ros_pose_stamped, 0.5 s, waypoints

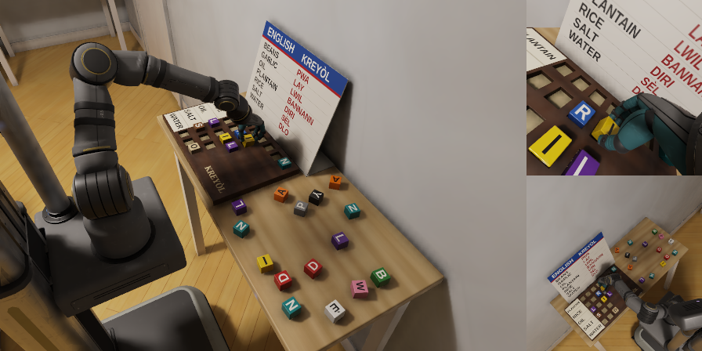R 486 187 44, -14 16 -98, 99 2 -14, 25, tips 14 20 105, 18 58 105, 3 58 105. Base. Camera 101 -632 755, 34 64 -69, 88 -47 0
pose: {position: {x: 0.4861, y: 0.1869, z: 0.0443}, orientation: {x: -0.701, y: -0.705, z: -0.007, w: 0.106}}
gripper: {position: 0.0255}
thumb: {thumb_x: 0.0143, thumb_y: 0.0198, thumb_z: 0.1046}
index: {index_x: 0.0182, index_y: 0.0575, index_z: 0.1055}
middle: {middle_x: 0.0031, middle_y: 0.0581, middle_z: 0.1050}
base: {forward: 0.0000, left: 0.0000, turn_left: 0.000}

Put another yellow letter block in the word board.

pose: {position: {x: 0.4830, y: 0.1894, z: 0.0393}, orientation: {x: -0.704, y: -0.709, z: -0.008, w: 0.042}}
gripper: {position: 0.0114}
thumb: {thumb_x: 0.0139, thumb_y: 0.0318, thumb_z: 0.1021}
index: {index_x: 0.0177, index_y: 0.0495, index_z: 0.1036}
middle: {middle_x: 0.0032, middle_y: 0.0544, middle_z: 0.1036}
base: {forward: 0.0004, left: -0.0006, turn_left: -0.001}
